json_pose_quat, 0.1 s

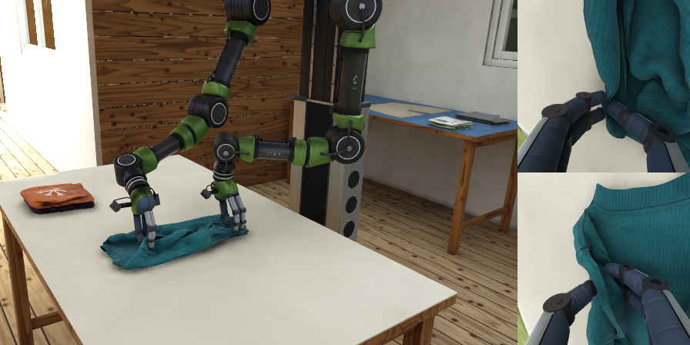R 615 26 39, 12 50 -86, -10 -85 -51, 0, tips 0 -2 145, 12 9 148, -12 12 146. L 350 62 33, 1 51 -86, -3 -86 -51, 0, tips 0 11 144, 12 -5 147, -12 -3 147. Base. Camera 1194 1069 609, -65 -70 -30, -74 67 3
{"right": {"position": [0.615, 0.026, 0.039], "rotation": [0.263, -0.962, 0.064, -0.047], "gripper": 0.000, "thumb": [0.000, -0.002, 0.145], "index": [0.012, 0.009, 0.148], "middle": [-0.012, 0.012, 0.146]}, "left": {"position": [0.350, 0.062, 0.033], "rotation": [0.264, -0.964, 0.017, 0.001], "gripper": 0.000, "thumb": [0.000, 0.011, 0.144], "index": [0.012, -0.005, 0.147], "middle": [-0.012, -0.003, 0.147]}, "base": [0.000, 0.000, 0.000]}

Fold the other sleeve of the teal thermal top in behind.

{"right": {"position": [0.615, 0.023, 0.037], "rotation": [0.273, -0.959, 0.064, -0.046], "thumb": [0.000, 0.009, 0.140], "index": [0.012, -0.002, 0.142], "middle": [-0.012, 0.006, 0.144]}, "left": {"position": [0.349, 0.062, 0.030], "rotation": [0.275, -0.961, 0.022, 0.002], "thumb": [0.000, -0.012, 0.132], "index": [0.012, 0.014, 0.136], "middle": [-0.012, 0.017, 0.136]}}
